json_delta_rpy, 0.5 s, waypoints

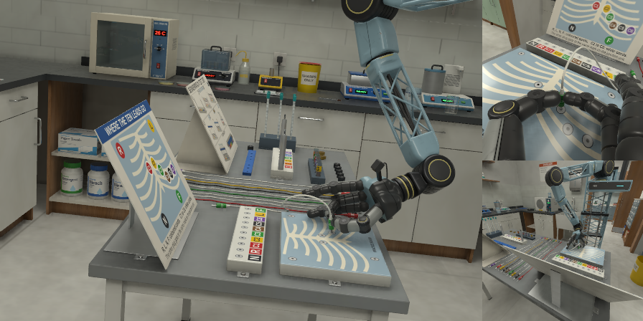R 487 -122 857, 90 16 -40, 23 -97 12, 3, tips 0 -15 158, 30 96 176, 0 11 161, -30 95 176. Camera 909 1137 1298, -15 -96 -24, -99 13 9

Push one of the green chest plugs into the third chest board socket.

{"arm": {"position": {"x": -12.9, "y": -3.7, "z": -2.9}, "rotation": {"roll": -0.1, "pitch": 0.3, "yaw": -0.1}, "grip": 0.00, "thumb": {"thumb_x": 0.0, "thumb_y": 17.0, "thumb_z": -12.0}, "index": {"index_x": 0.0, "index_y": -0.4, "index_z": 0.2}, "middle": {"middle_x": 0.0, "middle_y": -26.4, "middle_z": -19.5}, "ring": {"ring_x": 0.0, "ring_y": 0.2, "ring_z": 0.0}}}
